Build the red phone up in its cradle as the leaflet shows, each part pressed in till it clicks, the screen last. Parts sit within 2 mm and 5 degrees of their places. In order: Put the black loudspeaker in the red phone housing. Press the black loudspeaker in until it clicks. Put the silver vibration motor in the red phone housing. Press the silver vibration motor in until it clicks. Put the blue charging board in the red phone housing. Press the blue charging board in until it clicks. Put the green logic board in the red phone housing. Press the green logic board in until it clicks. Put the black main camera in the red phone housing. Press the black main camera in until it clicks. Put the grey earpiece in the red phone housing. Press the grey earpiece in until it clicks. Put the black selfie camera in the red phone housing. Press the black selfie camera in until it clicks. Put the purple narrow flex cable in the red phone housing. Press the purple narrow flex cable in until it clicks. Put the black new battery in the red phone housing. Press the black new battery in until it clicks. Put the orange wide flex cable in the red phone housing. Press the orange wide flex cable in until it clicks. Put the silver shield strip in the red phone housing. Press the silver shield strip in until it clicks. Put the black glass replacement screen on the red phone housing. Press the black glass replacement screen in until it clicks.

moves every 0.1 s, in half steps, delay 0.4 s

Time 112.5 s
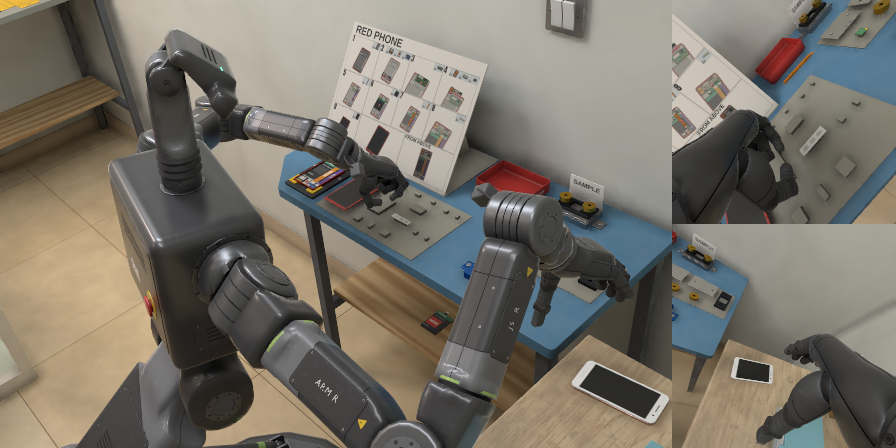C537 R559686440500600500589500546096t515488623i521606624m504606625r487607622l472604602e501683377 L499740580502600501411502454008t517470606i518437608m506457575r490460566l478461560e415699616

hold
L497498501500500500500
hold
L500500500
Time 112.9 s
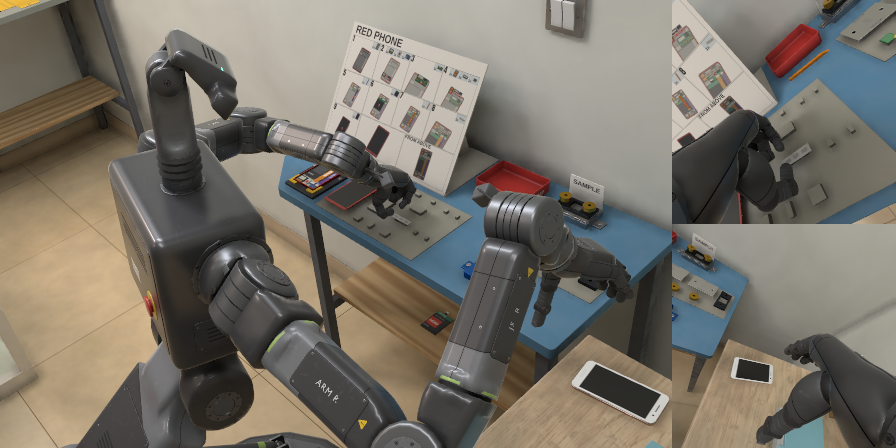C537 R560686440500600500589500546096t515488623i521606624m504606625r487607622l472604602e501683377 L503742574500600500425501434008t517470606i518437608m506457575r490460566l478461560e426704611

L504512501e503498499
L508524501
L506524502
L502520501
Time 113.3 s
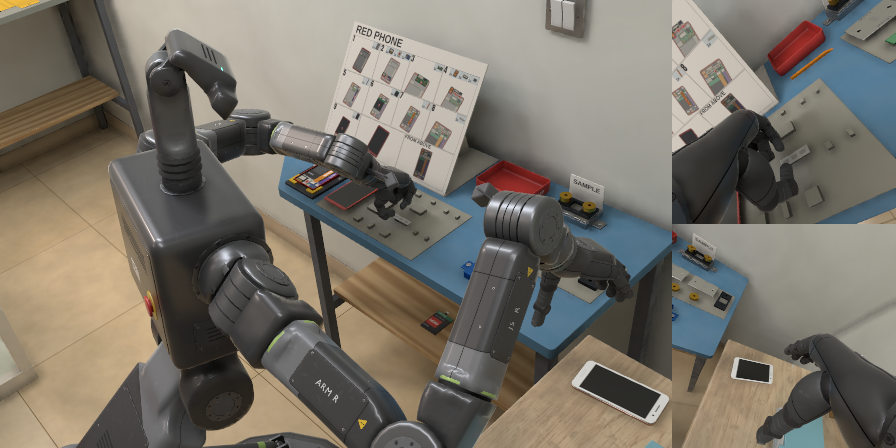C537 R559686440500600500589500546096t515488623i521606624m504606625r487607622l472604602e501683377 L503742574500600501426501433008t517470606i518437608m506457575r490460566l478461560e426704611

L499512502
L497506501
hold
L497500501
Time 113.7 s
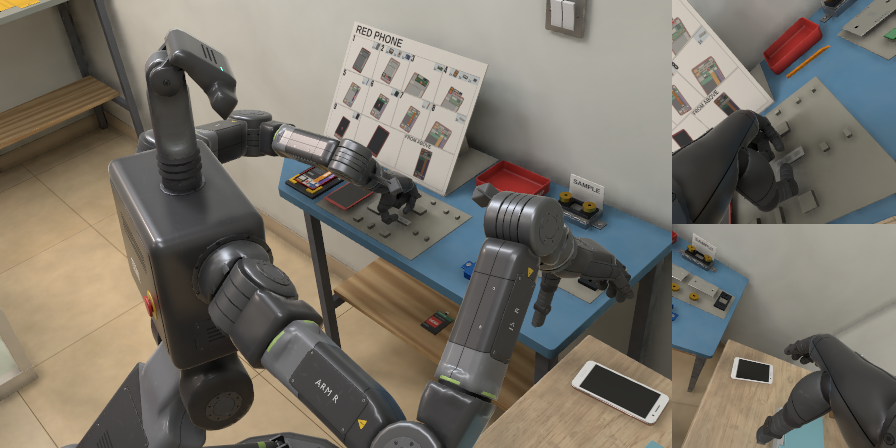C537 R560686440500600500589500546096t515488623i521606624m504606625r487607622l472604602e501683377 L505746574500600501426500433008t517470606i518437608m506457575r490460566l478461560e426705610

hold
Lt500495500i501505500
hold
Li500505500
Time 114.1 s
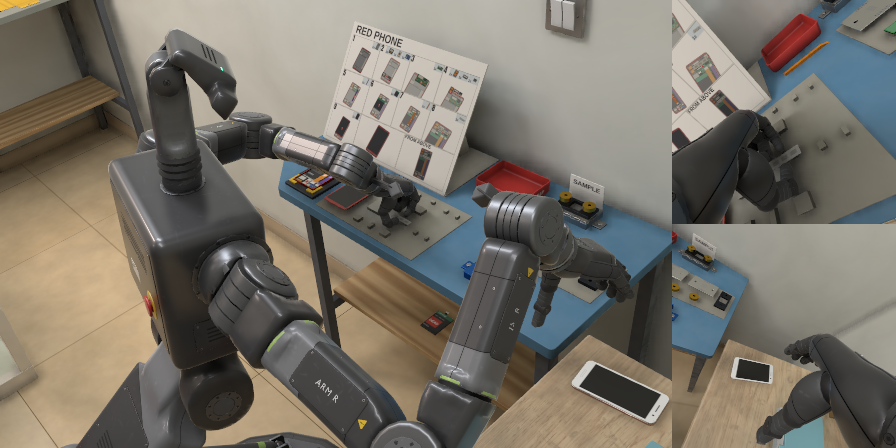C537 R559686440500600500589500546096t515488623i521606624m504606625r487607622l472604602e501683377 L505748574500600501426501433008t517470606i518437608m506457575r490460566l478461560e426705610

Lt500498500i500505500
Lt500503500i500501500
Lt500500498i500502498m500500498r500500499l501500499
Lt501498498i501503498m500500497r500500497l501500497
Lt501496498i501504498m500500497
L497494501m500500497r500500497l501500497
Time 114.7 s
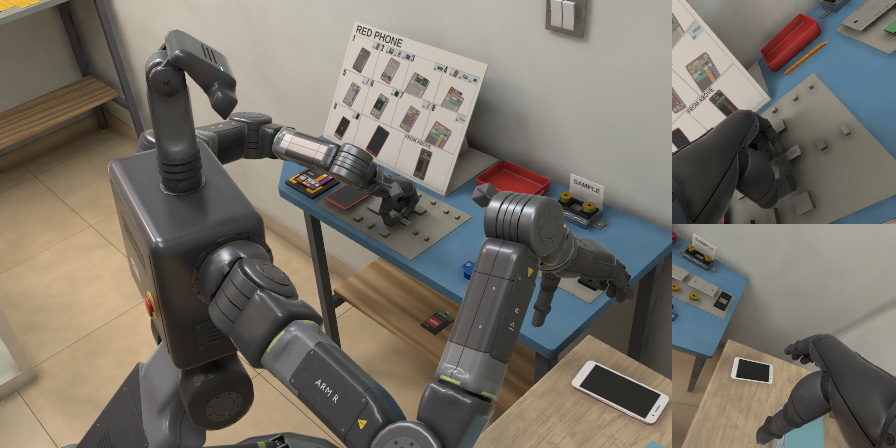C537 R559686440500600500589500546096t515488623i521606624m504606625r487607622l472604602e501683377 L505747574500600501426501433001t517466607i518442608m506457575r490460566l478461560e426705610

L497488501m500500497r500500497l501500497
L497478501m500500497
L497468501t500497499m500500497r500500497l500500498
L497470501i501504499m500500497l500499498
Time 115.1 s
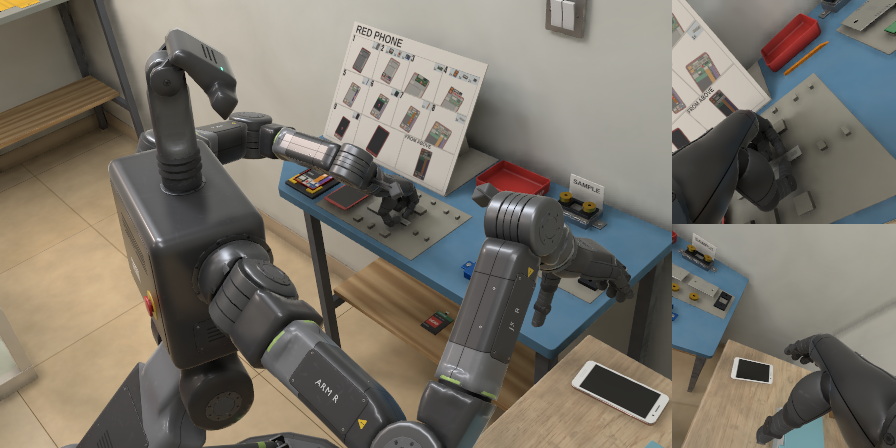C537 R560686440500600500589500546096t515488623i521606624m504606625r487607622l472604602e501683377 L505748574500600501426501433001t518466605i519443607m507457572r490460563l479461557e426705610

L497482501
Lt500497499m500500497r500499498
Lt500498500i500502500m500499498l500499499
Lt499500502i499500502m500500508r500500507l500501507
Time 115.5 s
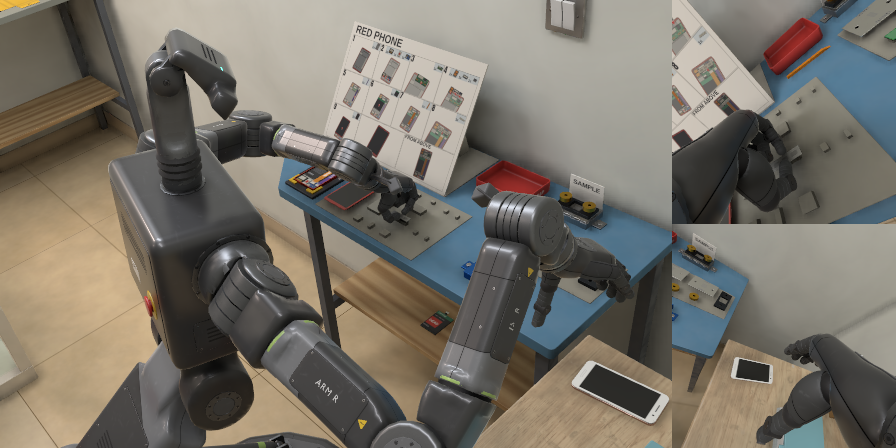C537 R559686440500600500589500546096t515488623i521606624m504606625r487607622l472604602e501683377 L505743574500600501426501433001t518466606i519443607m507456568r490460560l479461554e427703610

Lt499497501i499502501l500501507
Lt500497501
Lt500495500i500502500
Lt501500500i500501500
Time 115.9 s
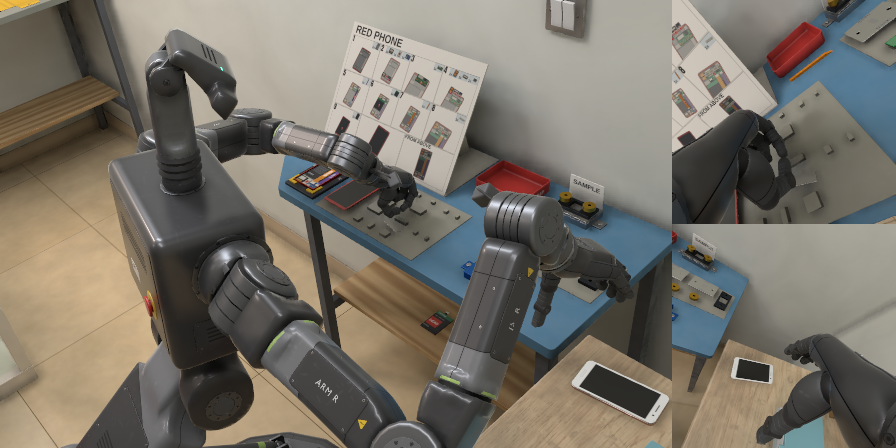C537 R559686440500600500589500546096t515488623i521606624m504606625r487607622l472604602e501683377 L504742574500600501426501433000t518462605i520448607m507456565r490459558l479460553e427703610

Lt500498498i500503498m500500499r500500499l500500499
Li501504498m500500497r500500497l500500497
hold
Lt500498499m500500497r500500497l501500497
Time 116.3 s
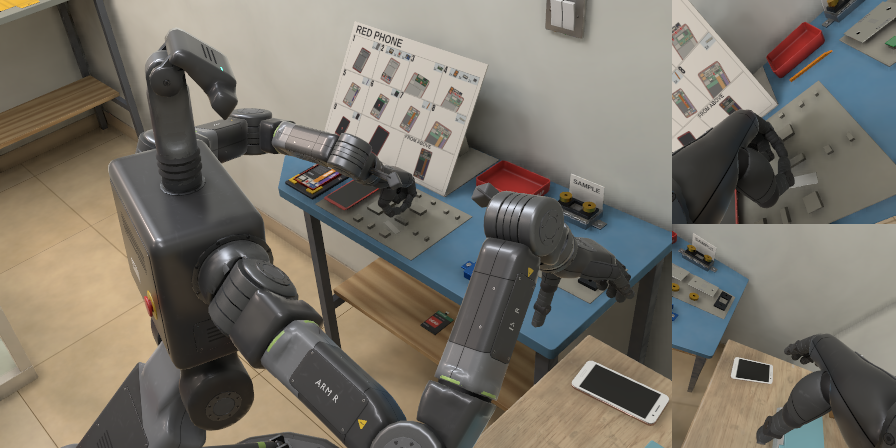C537 R559686440500600500589500546096t515488623i521606624m504606625r487607622l472604602e501683377 L505742574500600501426501433000t518460607i519448608m507457574r490460566l479461560e427703610

Lm500500497r500499498l500499498
hold
Lr499499499
L497498501501500498500t500500501i499500500
L497498501501500496500t498510505i498489504m500500502r500500501l501500501
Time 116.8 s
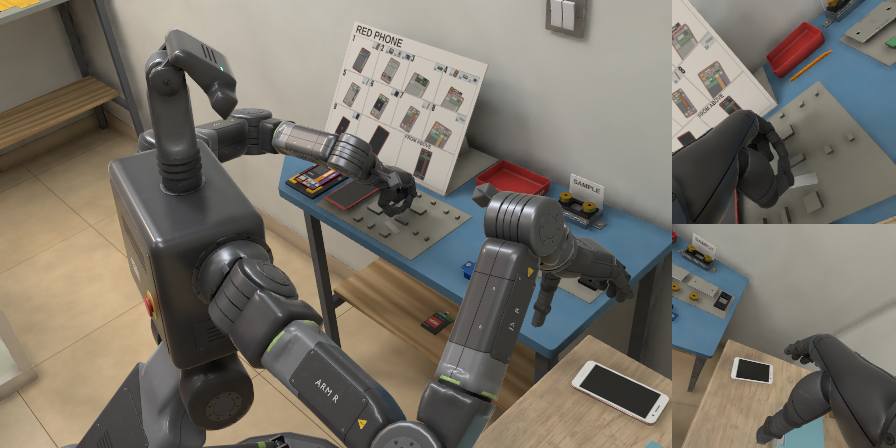C537 R559686440500600500589500546096t515488623i521606624m504606625r487607622l472604602e501683377 L505742574500600501426501433000t517460606i520449608m507457571r490460563l479461557e427703610

L497500501504500495500t497522508i496474507m499499503r500501503l501501503
L499500502504500495500t496527507i496470506m499499504r500501505l500501504
L499500504504500495500m500500502r500501503l500501503
L499502504505500493500t499510500m500501503r500500502
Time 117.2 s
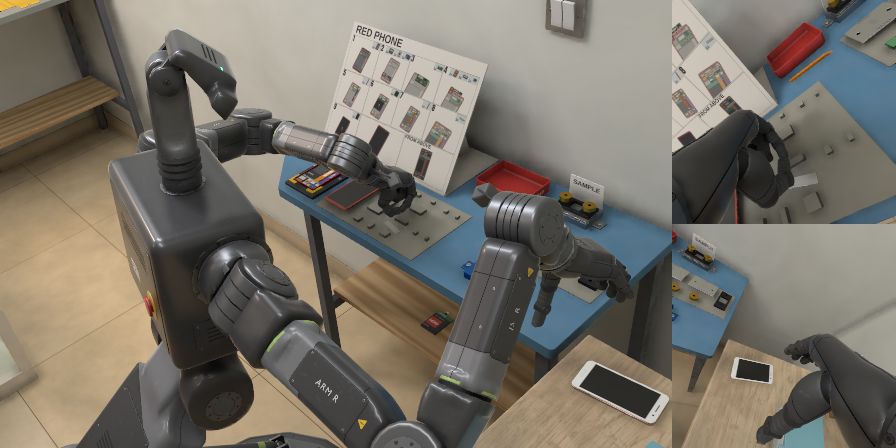C537 R559686440500600500589500546096t515488623i521606624m504606625r487607622l472604602e501683377 L505742574501600501426502433000t517462607i519447609m507457569r490459561l478460555e427703611

L501502504505500493500t501503500
L501502503504500495500t501501500
L501500504504500495500t501501500
L499502504506500494500
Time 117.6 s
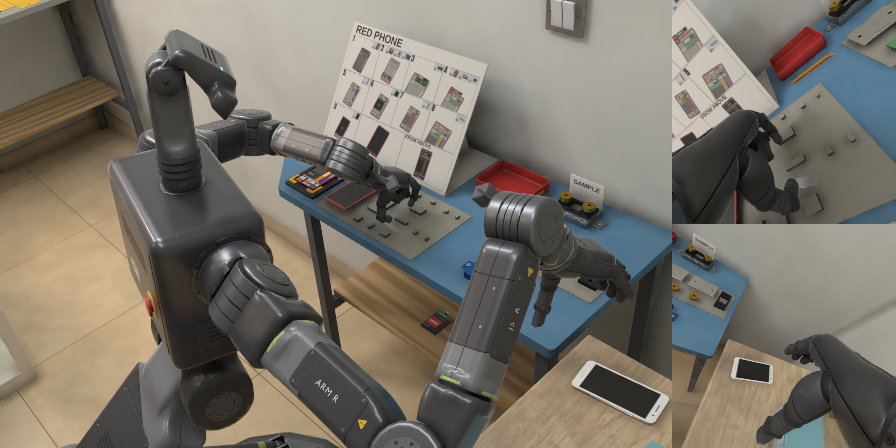C537 R559686440500600500589500546096t515488623i521606624m504606625r487607622l472604602e501683377 L505742575505600504426507433036t513488614i515418615m506456573r490460566l479461559e426704611

L499500504506500494500
L499500502504500495500
L499500502504500495500
L499500502505502493500
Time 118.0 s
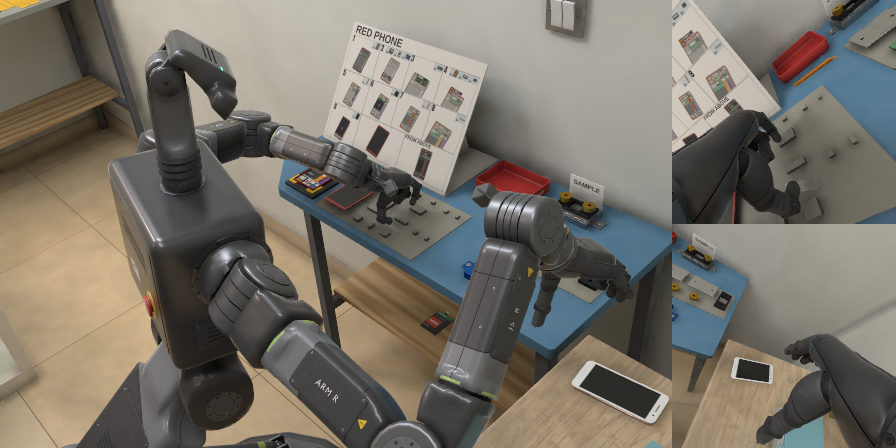C537 R559686440500600500589500546096t515488623i521606624m504606625r487607622l472604602e501683377 L505743576508599507426511434038t515490614i515417615m506457574r490460566l479461559e426704610

hold
hold
L497500501
hold
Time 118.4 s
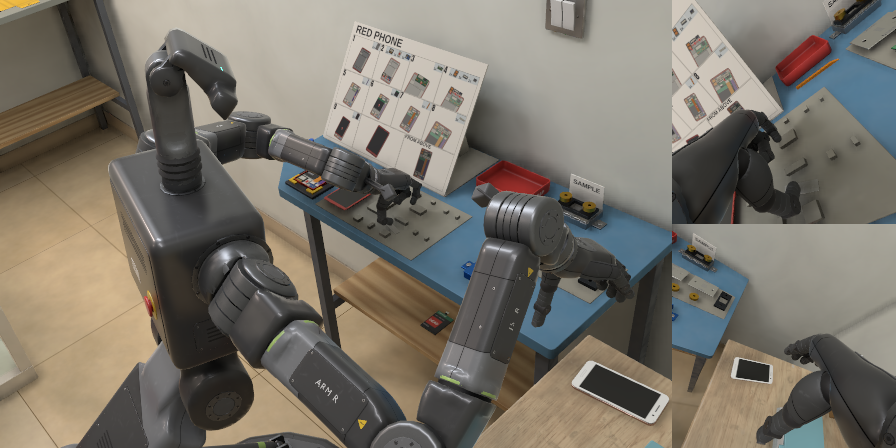C537 R559686440500600500589500546096t515488623i521606624m504606625r487607622l472604602e501683377 L506743576512599511426517434038t515490614i515417615m506457574r490460566l479461559e425705610

hold
L497504501501498498500
L497510501
L497512501
L499508502
L501506496
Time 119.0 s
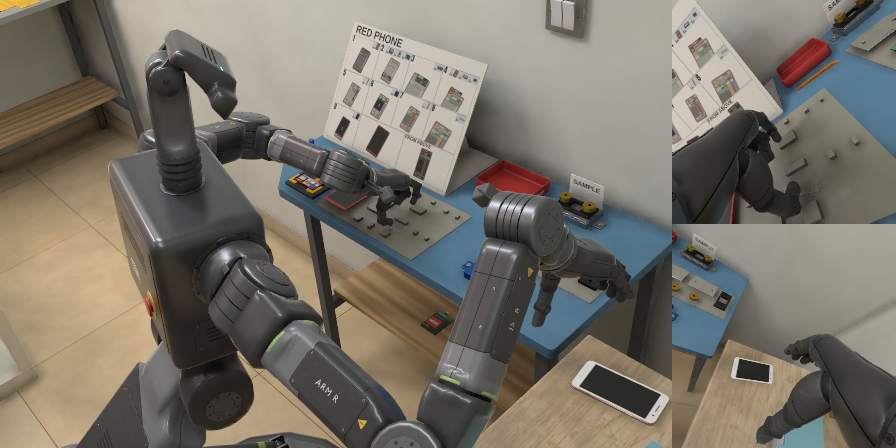C537 R559686440500600500589500546096t515488623i521606624m504606625r487607622l472604602e501683377 L506743576513598511426518435038t515490614i515417615m506457574r490460566l479461559e424706610

L505504491
L512504485
L516504480t503501501
L520504473
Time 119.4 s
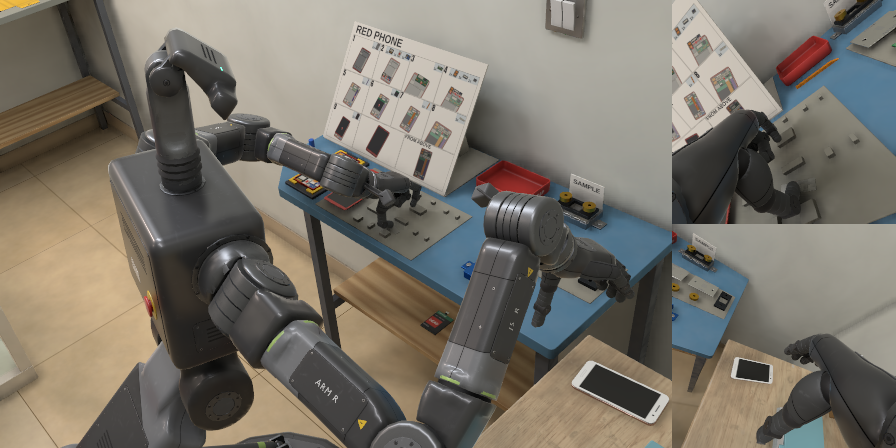C537 R559686440500600500589500546096t515488623i521606624m504606625r487607622l472604602e501683377 L506745576514598512427518434038t514490614i515417615m506457574r490460566l479461559e424707610

L522502469t504501501e539504480
L525502466e540504476
L525502466t505502501
L522504468t504503501
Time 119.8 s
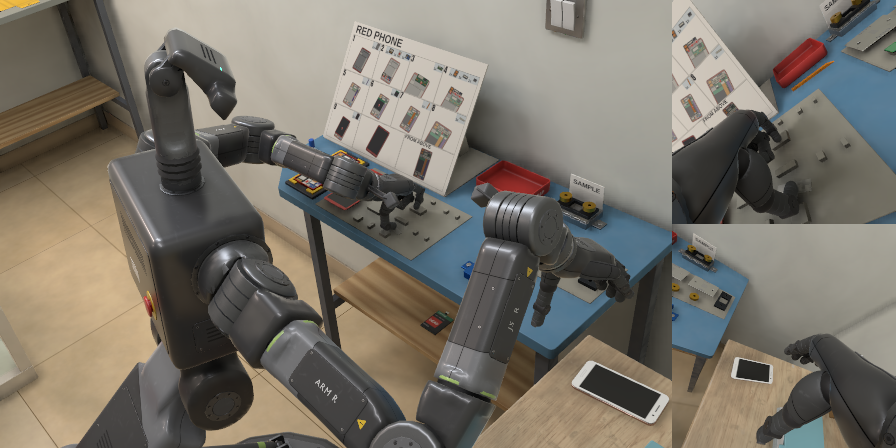C537 R559686440500600500589500546096t515488623i521606624m504606625r487607622l472604602e501683377 L508745573514598512427518434036t513488613i515417615m506457574r490460566l479461559e429708607

L520504469t504503501
L517504476
L513502481t504504501
hold
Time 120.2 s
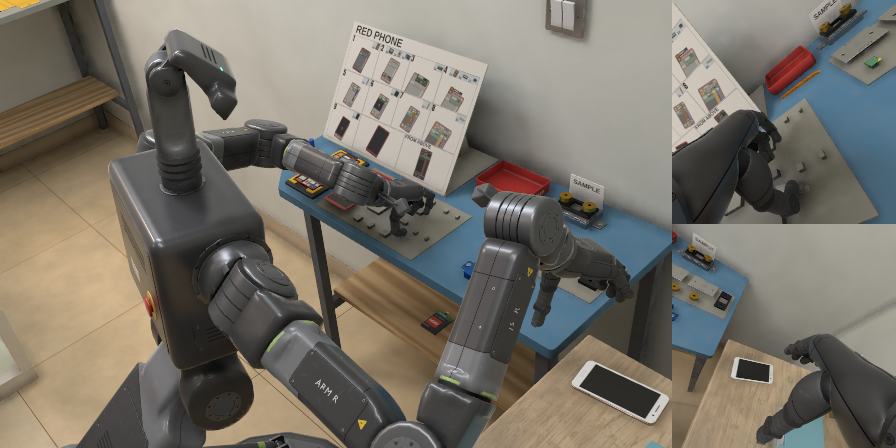C537 R559686440500600500589500546096t515488623i521606624m504606625r487607622l472604602e501683377 L514745567514598512427518434036t515488614i515417615m506457574r490460566l479461559e436709603

L502504494
hold
L498504499
hold
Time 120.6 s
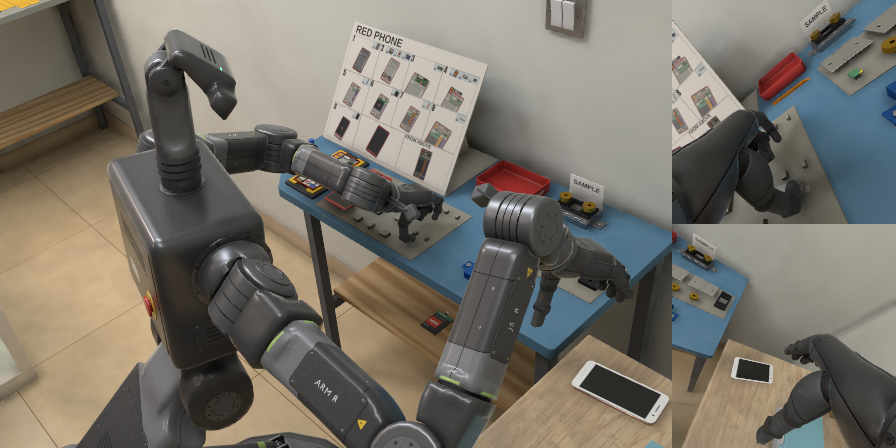C537 R559686440500600500589500546096t515488623i521606624m504606625r487607622l472604602e501683377 L517745562513598512427518434037t515489614i515417615m506457574r490460566l479461559e440710600

L498500499t502503501
L498492499
L496488499500500500500t501495494i501505493
L494490498499500504500t500488493i502511493
L489496494495500507500t500487493i502511494
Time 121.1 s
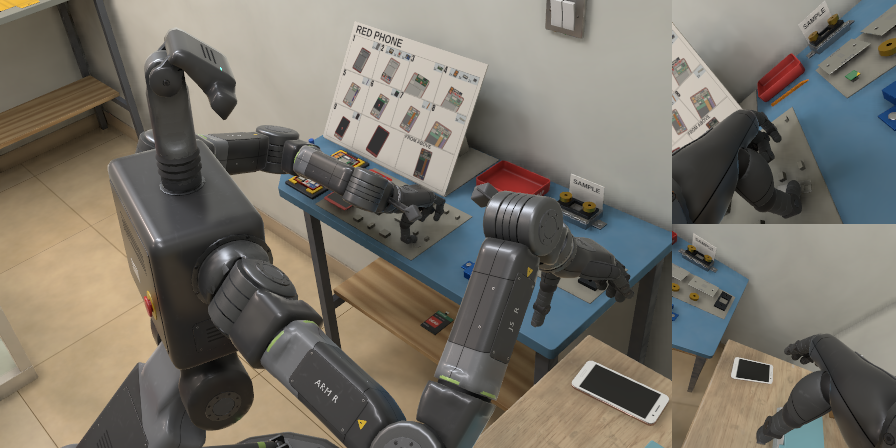C537 R559686440500600500589500546096t515488623i521606624m504606625r487607622l472604602e501683377 L517745562514598512427518434037t516489614i515417615m506457574r490460566l479461559e440710600

L486500493493500508500t500490497i501509498
L483504489493500508500t500497499
L481506489493500508500i500504500
L483508489493500508500e500500500
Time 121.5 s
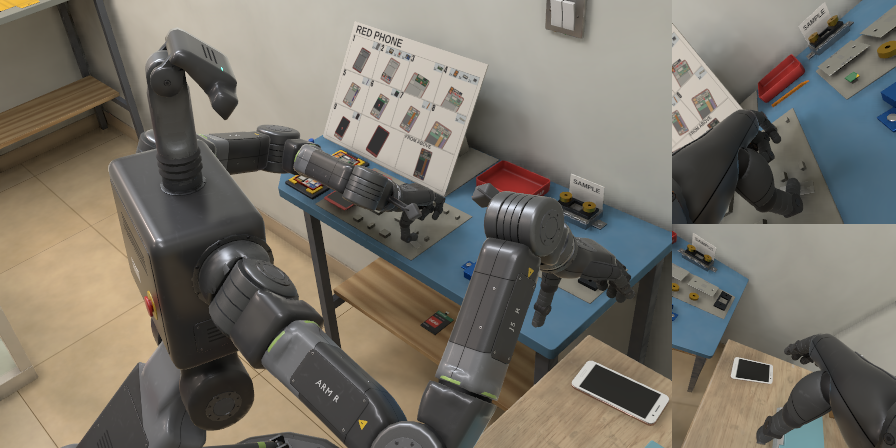C537 R559686440500600500589500546096t515488623i521606624m504606625r487607622l472604602e501683377 L517744561512599511426516434027t517483609i516425609m506457574r490460566l479461559e441709600

L483510489493500508500t500498499i500502500
L486508493494500506500t500496500
L489508494494500506500t500498499i501503499
L492504497494500506500t500494498i501508497m500500498r500499498l500500498
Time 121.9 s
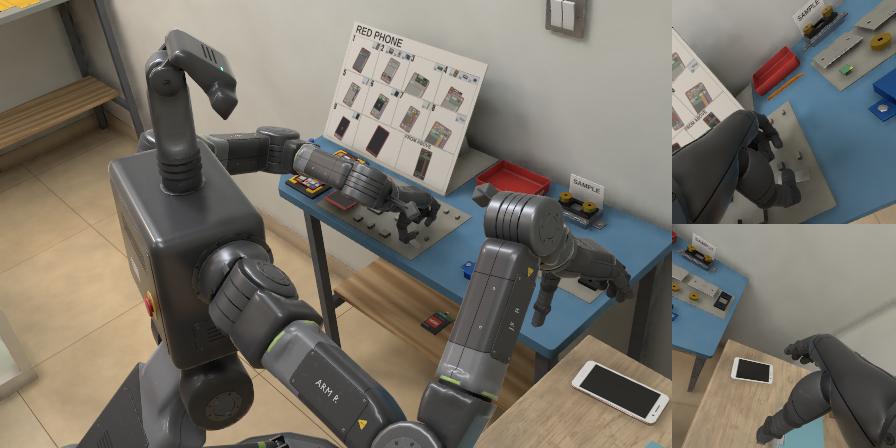C537 R559686440500600500589500546096t515488623i521606624m504606625r487607622l472604602e501683377 L513745559506600506426509434018t517477607i517432608m506457574r490460566l479461559e440710600

Lt500500499i500501500m500499500r500499500l501500500
Lt500495499i500503499m500500499r500500499l500500499
Lt500501502i499496502m500500501r500500501l500500501
Lt500501501m500500501l500500501
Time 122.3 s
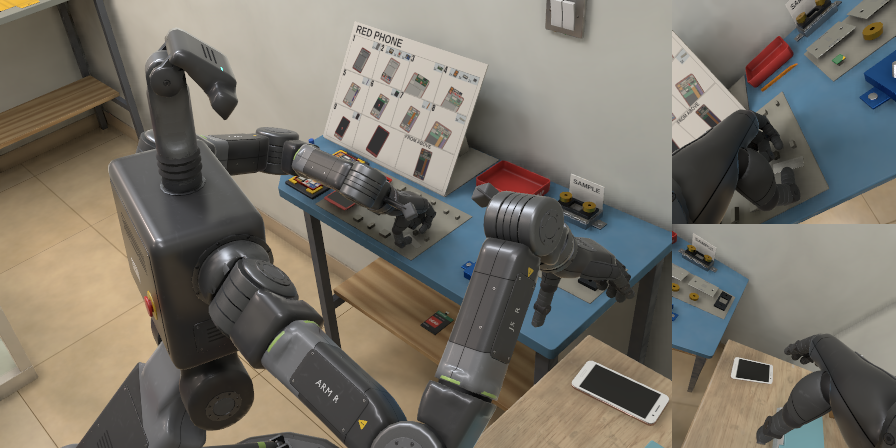C537 R559686440500600500589500546096t515488623i521606624m504606625r487607622l472604602e501683377 L511747557502600501425502433014t517474606i518434607m506457574r490460566l479461559e440711600

Lt500502501r500500501
L496504499
L495508496i500499500
L495510496
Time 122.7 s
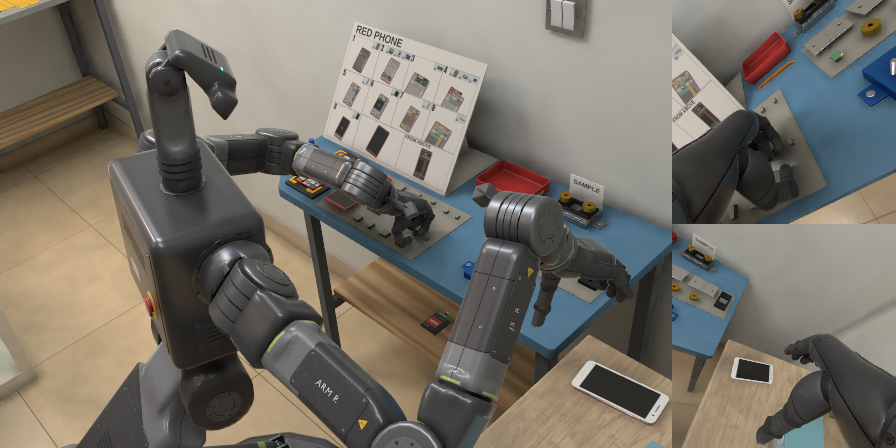C537 R559686440500600500589500546096t515488623i521606624m504606625r487607622l472604602e501683377 L511747557500600500425500433009t517471605i518437607m506457573r490460565l479461559e440711600

L496508499
L501506503
L506504506
L511502510
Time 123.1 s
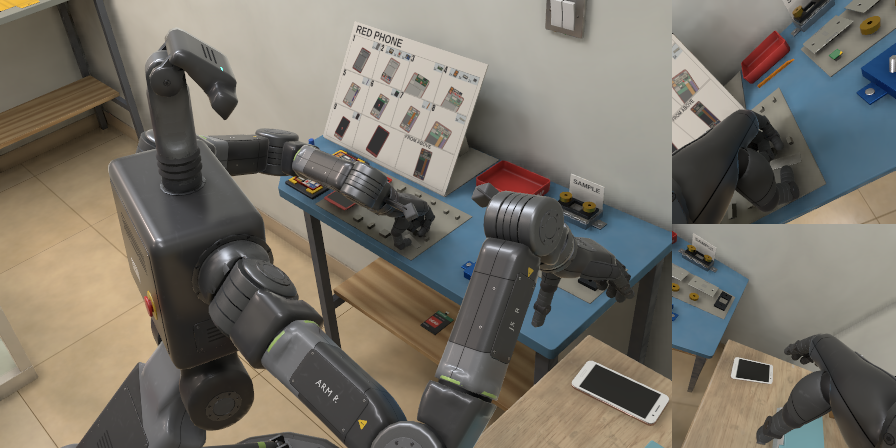C537 R559686440500600500589500546096t515488623i521606624m504606625r487607622l472604602e501683377 L510748556500600500425500433012t517473606i517434608m506457574r490460566l479461560e440711599

L512502513
L512502515
L510502514
L507502511i499498501
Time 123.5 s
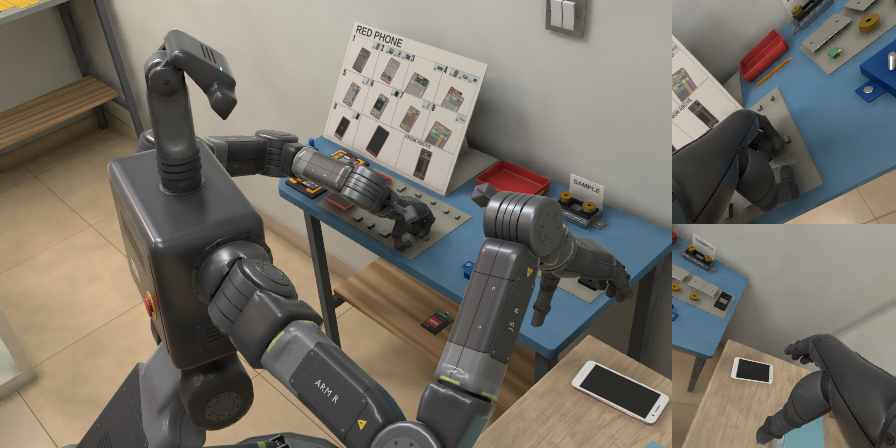C537 R559686440500600500589500546096t515488623i521606624m504606625r487607622l472604602e501683377 L511749557501600500425501433012t517473606i518434607m506457574r490460566l479461560e440712599

L504502508
L502502505t501500501
hold
Li499499501
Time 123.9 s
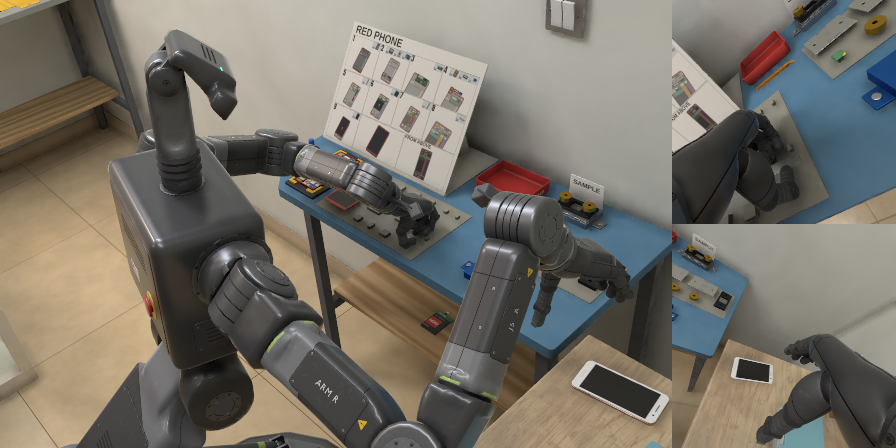C537 R559686440500600500589500546096t515488623i521606624m504606625r487607622l472604602e501683377 L513749559500600500425500433012t517473606i518434607m506457574r490460566l479461560e440711599

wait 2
L501502504t501499499
L501498504
L501496504t501498499
L501494503
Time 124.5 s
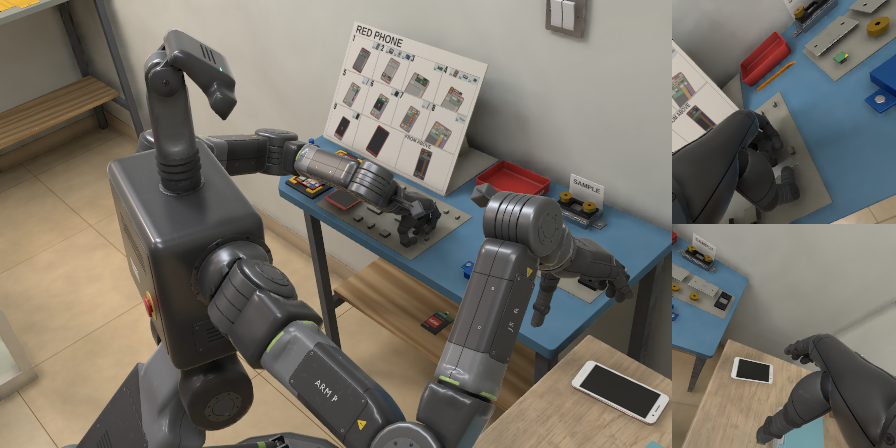C537 R559686440500600500589500546096t515488623i521606624m504606625r487607622l472604602e501683377 L514749559501600500425500434014t517474607i517433608m506457574r490460566l479461560e440711599

L501492503
L501492503
L502492505t500497499i500501500
L502494505i500501499
L504494506
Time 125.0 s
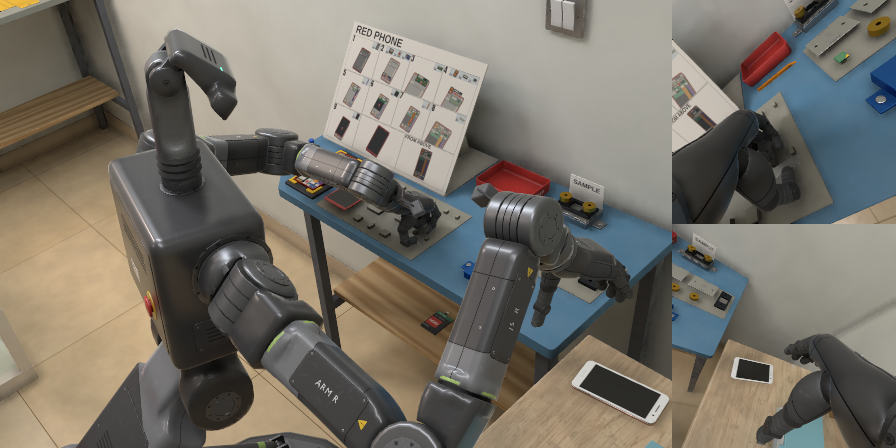C537 R559686440500600500589500546096t515488623i521606624m504606625r487607622l472604602e501683377 L514748559500600500425500433014t518474607i517433608m506457574r490460566l479461560e440711599

Lt500496498
L502496505
hold
hold
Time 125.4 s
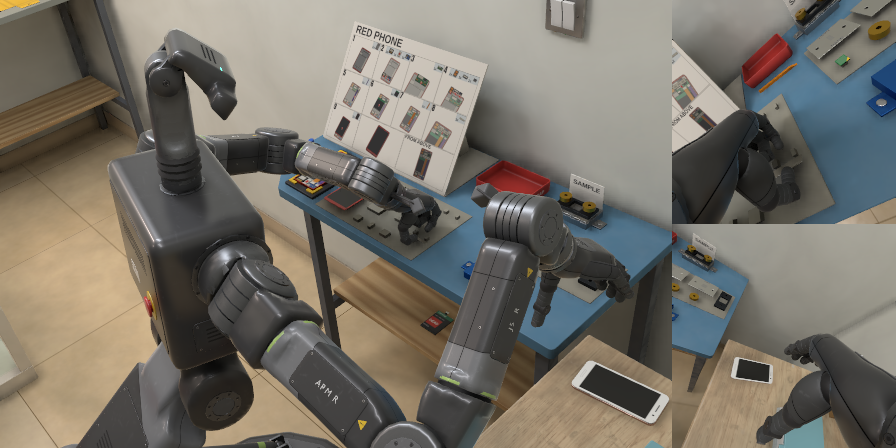C537 R559686440500600500589500546096t515488623i521606624m504606625r487607622l472604602e501683377 L514747560500600500425500434014t517474607i517433608m506457574r490460566l479461560e440710600

Lt501497500
Lt501499501
Lt500500502
hold
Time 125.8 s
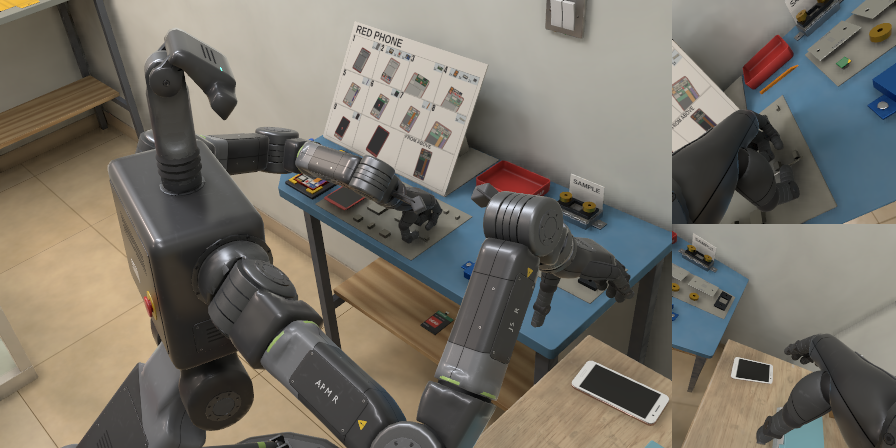C537 R559686440500600500589500546096t515488623i521606624m504606625r487607622l472604602e501683377 L515747560500600500425500433011t517471604i517433608m506457574r490460566l479461560e440710600

Lt500502503
Lt500503503
L499502504t500504503
L501502504
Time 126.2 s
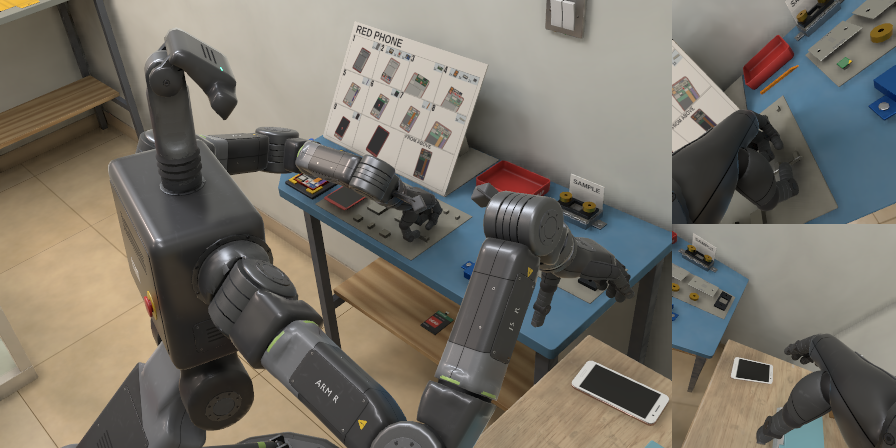C537 R559686440500600500589500546096t515488623i521606624m504606625r487607622l472604602e501683377 L515747560501600500425500433009t517469604i517433608m506457574r490460566l479461560e440710600

L504502508t501503503
L506502508t500503502
hold
L504506506
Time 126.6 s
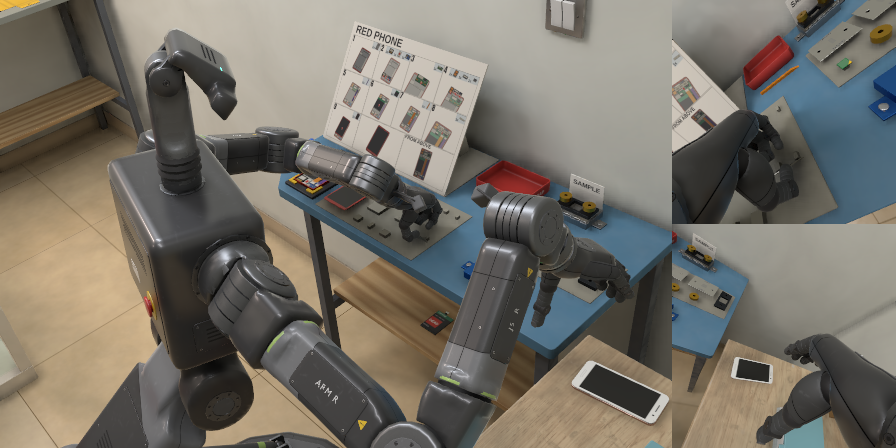C537 R559686440500600500589500546096t515488623i521606624m504606625r487607622l472604602e501683377 L515746560500600500425500433012t517472606i517433608m506457574r490460566l479461560e440710600

L502506505
L502506505
L502508507t501501502
hold
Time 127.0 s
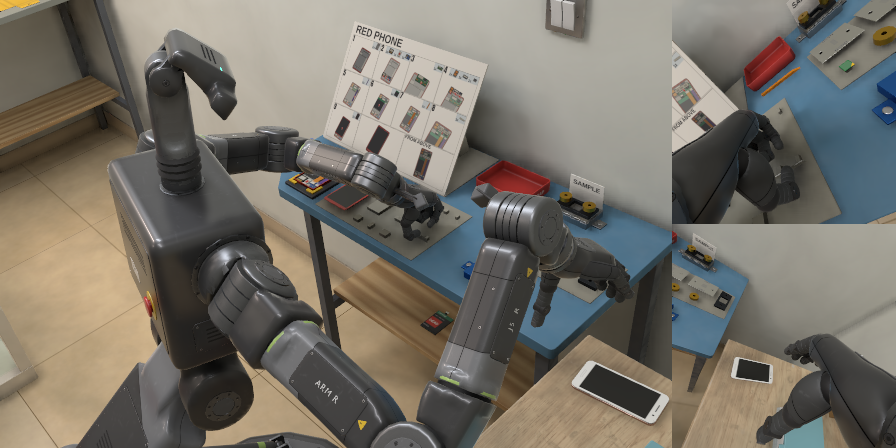C537 R559686440500600500589500546096t515488623i521606624m504606625r487607622l472604602e501683377 L516746561500600500425500433013t517473606i517433608m506457574r490460566l479461560e441709600

Lt501500502
hold
hold
L502508505t501499501
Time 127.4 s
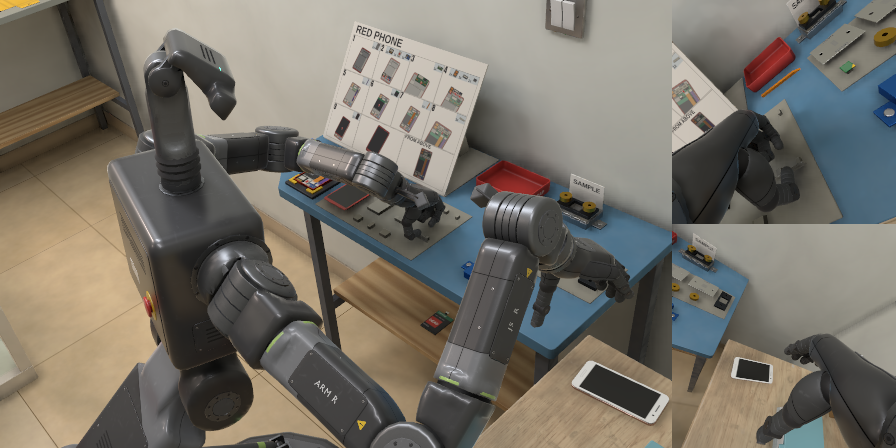C537 R559686440500600500589500546096t515488623i521606624m504606625r487607622l472604602e501683377 L516746561501600500425500434014t517474607i517433608m506457574r490460566l479461560e441709600

L502506507
L504506508t501498501
L504504508
L504504508
Lt501497501
hold
L501506504
